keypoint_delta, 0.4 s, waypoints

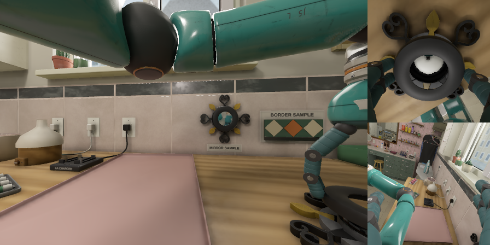R 239 -332 214, -98 7 16, 13 -32 94, 126, tips 0 -75 146, 12 74 147, -12 74 147. L 242 95 154, 0 100 0, 67 0 -74, 97, tips 0 59 146, 12 -55 147, -12 -56 147. Base. Head 6 0. Camera 1001, 0 0 100, 100 0 0

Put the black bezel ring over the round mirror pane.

R500501501500500499500499499 L497506500494500512514501489t500488501i500509501m500509501 B500500500
